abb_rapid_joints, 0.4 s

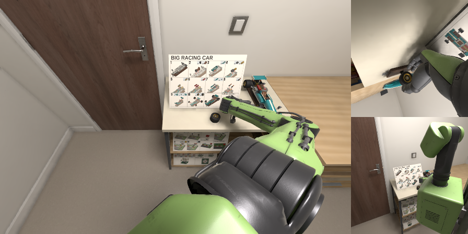R joints -20 64 85 -88 -13, 223 -715 53, -66 -75 1, 55 -49 -67, 52, tips 15 13 124, 24 80 125, 7 80 125, -10 40 66. Torso joints 659. Base. Head -38 52. Camera 109 -47 607, 49 -38 -79, -61 -79 0
MoveAbsJ [-20.1,64.0,85.0,-87.5,-13.1], vmax, fine, tool0;
g_MoveTo 51.8;
Set_thumb [14.8,13.0,124.4];
Set_index [23.6,79.6,125.4];
Set_middle [6.6,80.2,124.9];
Set_ring [-9.9,40.0,66.0];
Set_torso [658.8];
Set_base [0.0,0.0,0.0];
Set_head [-37.9,52.1];

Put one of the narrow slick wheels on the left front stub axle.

MoveAbsJ [-20.1,63.6,84.8,-87.3,-13.0], vmax, fine, tool0;
g_MoveTo 52.0;
Set_thumb [14.8,12.8,124.4];
Set_index [23.6,79.7,125.4];
Set_middle [6.6,80.1,124.9];
Set_ring [-9.9,40.0,65.4];
Set_torso [684.2];
